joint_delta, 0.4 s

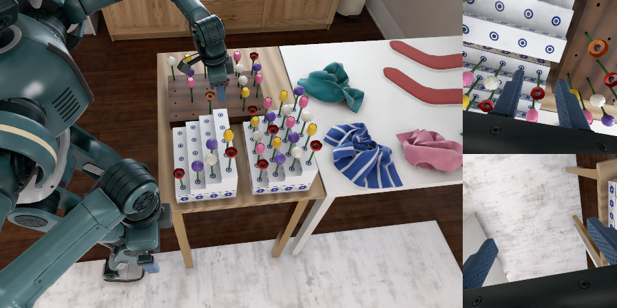R joints -7 98 26 125 -72 100 -141, 314 -363 319, 0 0 -100, 0 100 0, 110. L joints 97 27 -93 96 -91 87 -110, 490 80 246, 14 0 -99, -2 100 -1, 39. Torso joints 402. Base. Camera 418 -599 945, 9 55 -83, 99 -11 3

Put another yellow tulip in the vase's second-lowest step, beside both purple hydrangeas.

R500501500500500500500500 L460560485401474460345500 B500500500
